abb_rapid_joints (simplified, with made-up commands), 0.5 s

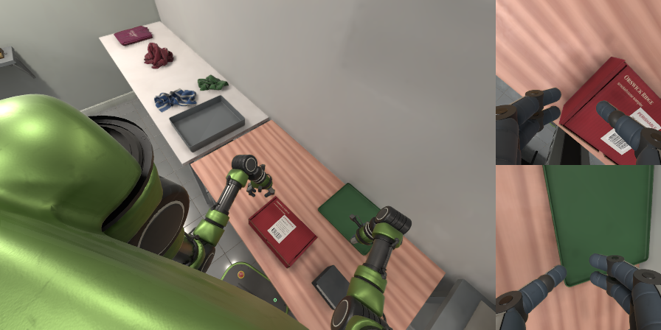R joints 5 9 83 8 -109 17, 534 -255 129, 35 -9 -93, 87 -35 36, 26, tips 0 -22 146, 12 21 146, -12 20 147. L joints 7 -6 107 39 -90 107, 443 197 178, 0 0 -100, 34 -94 0, 40, tips 0 29 146, 12 -28 147, -12 -28 146. Torso joints 812. Base. Camera 91 38 1005, 46 30 -84, 54 -84 0
T_ROB_R: MoveAbsJ [5.0,8.8,83.1,7.7,-109.3,17.0], v10, fine, tool0;
T_ROB_R: g_MoveTo 25.8;
T_ROB_R: Set_thumb [0.0,-22.2,145.7];
T_ROB_R: Set_index [11.5,20.9,146.4];
T_ROB_R: Set_middle [-11.5,20.5,146.8];
T_ROB_L: MoveAbsJ [7.2,-6.2,106.6,38.8,-89.7,106.6], v10, fine, tool0;
T_ROB_L: g_MoveTo 40.2;
T_ROB_L: Set_thumb [0.0,29.4,145.7];
T_ROB_L: Set_index [11.5,-28.1,146.7];
T_ROB_L: Set_middle [-11.5,-27.8,146.3];
Set_torso [811.7];
Set_base [0.0,0.0,0.0];

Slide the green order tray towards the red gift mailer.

T_ROB_R: MoveAbsJ [5.1,14.1,67.7,7.4,-104.4,15.7], v150, fine, tool0;
T_ROB_R: g_MoveTo 26.2;
T_ROB_R: Set_thumb [0.0,-22.5,145.7];
T_ROB_R: Set_index [11.5,20.7,146.7];
T_ROB_R: Set_middle [-11.5,20.8,146.9];
T_ROB_L: MoveAbsJ [7.1,-6.0,106.4,38.8,-89.7,106.6], v10, fine, tool0;
T_ROB_L: g_MoveTo 40.8;
T_ROB_L: Set_thumb [0.0,29.5,145.6];
T_ROB_L: Set_index [11.5,-28.3,146.6];
T_ROB_L: Set_middle [-11.5,-27.9,146.3];
Set_base [0.0,0.1,0.0];
